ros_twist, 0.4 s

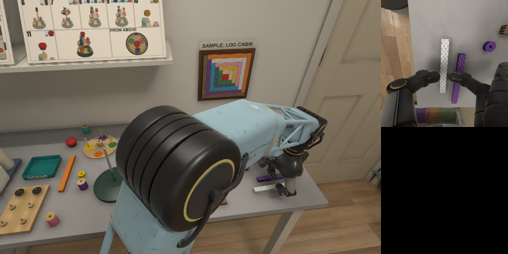R 636 -343 35, 6 3 -100, 90 42 7, 17, tips 0 -21 158, 30 122 159, 0 19 160, -30 125 157. Camera 92 -165 679, 75 19 -63, 25 -97 1

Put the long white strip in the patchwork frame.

twist: {linear: {x: 0.001, y: -0.001, z: -0.044}, angular: {x: 0.00, y: 0.00, z: -0.02}}
gripper: {position: 0.017}
thumb: {thumb_x: 0.000, thumb_y: 0.000, thumb_z: 0.000}
index: {index_x: 0.000, index_y: 0.000, index_z: 0.000}
middle: {middle_x: 0.000, middle_y: 0.000, middle_z: 0.000}
ring: {ring_x: 0.000, ring_y: 0.000, ring_z: 0.000}
